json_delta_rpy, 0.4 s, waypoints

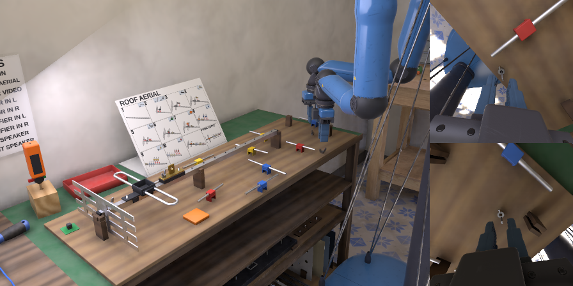R 429 -106 83, 0 -1 -100, -69 -72 1, 20. L 298 38 79, 0 -1 -100, 67 -74 1, 20. Base. Camera -420 1336 666, 65 -65 -38, -72 -70 -4

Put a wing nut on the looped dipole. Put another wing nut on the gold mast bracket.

{"right": {"position": {"x": 1.3, "y": 3.1, "z": -4.3}, "rotation": {"roll": 0.5, "pitch": -0.3, "yaw": 0.0}}, "left": {"position": {"x": -0.3, "y": -0.3, "z": 0.2}}, "base": {"forward": 0.1, "left": 0.0, "turn_left": 0.0}}
